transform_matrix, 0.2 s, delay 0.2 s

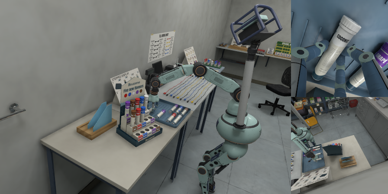R 571 278 26, -1 -2 -100, -100 1 1, 18, tips 0 -30 150, 7 7 148, -8 7 147. Base. Camera -80 1707 853, 41 -81 -41, -86 -49 11
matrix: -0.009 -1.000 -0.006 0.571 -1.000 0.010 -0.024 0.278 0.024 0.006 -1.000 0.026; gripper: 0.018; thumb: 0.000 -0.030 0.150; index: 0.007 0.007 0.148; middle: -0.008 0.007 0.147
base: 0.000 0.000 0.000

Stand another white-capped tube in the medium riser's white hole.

matrix: 0.008 -1.000 0.002 0.569 -1.000 -0.008 -0.028 0.280 0.028 -0.002 -1.000 0.046; gripper: 0.004; thumb: 0.000 -0.015 0.142; index: 0.008 -0.003 0.144; middle: -0.005 -0.003 0.145
